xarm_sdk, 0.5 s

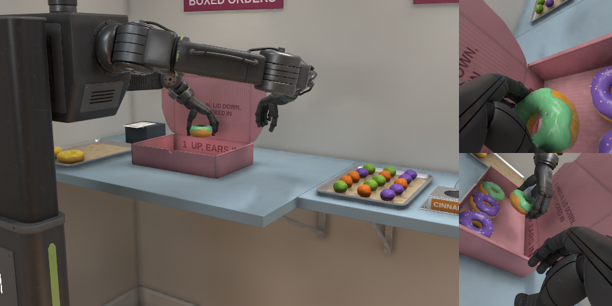R 566 -252 1004, 6 16 -98, 31 93 17, 34, tips 13 16 104, 18 63 106, 3 63 105, -11 63 102, -23 65 92. L 577 -5 957, -1 0 -100, -60 80 1, 67, tips 13 2 104, 18 -78 105, 4 -78 105, -10 -74 102, -23 -73 91. Base. Camera -760 -1003 1262, 81 54 -22, 55 -83 0
right.set_servo_cartesian([566.0, -252.1, 1004.0, 170.0, 0.2, 161.6])
right.set_gripper_position(362)
right.move_thumb(12.8, 15.8, 104.1)
right.move_index(17.9, 62.7, 105.7)
right.move_middle(3.0, 62.7, 105.4)
right.move_ring(-10.6, 63.2, 102.0)
right.move_little(-23.2, 65.1, 91.8)
left.set_servo_cartesian([577.2, -4.6, 957.2, 179.6, -0.1, -143.4])
left.set_gripper_position(705)
left.move_thumb(13.0, 1.5, 104.2)
left.move_index(17.7, -77.8, 105.3)
left.move_middle(3.6, -78.0, 105.2)
left.move_ring(-10.5, -73.8, 102.1)
left.move_little(-22.9, -73.5, 91.4)
base.move(0.0, 0.0, 0.0)

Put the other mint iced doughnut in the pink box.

right.set_servo_cartesian([566.1, -252.5, 1003.8, 169.9, 0.2, 161.6])
right.set_gripper_position(361)
right.move_thumb(12.6, 15.1, 104.4)
right.move_index(17.1, 63.3, 105.7)
right.move_middle(3.0, 62.8, 105.4)
right.move_ring(-10.4, 62.7, 102.0)
right.move_little(-23.1, 65.2, 91.8)
left.set_servo_cartesian([589.8, -71.9, 953.5, 179.9, 0.3, -143.9])
left.set_gripper_position(547)
left.move_thumb(12.7, -4.0, 104.9)
left.move_index(17.8, -75.6, 105.2)
left.move_middle(3.6, -77.1, 105.2)
left.move_ring(-10.3, -71.9, 102.1)
left.move_little(-23.0, -73.5, 91.4)
base.move(-0.1, 0.0, 0.0)
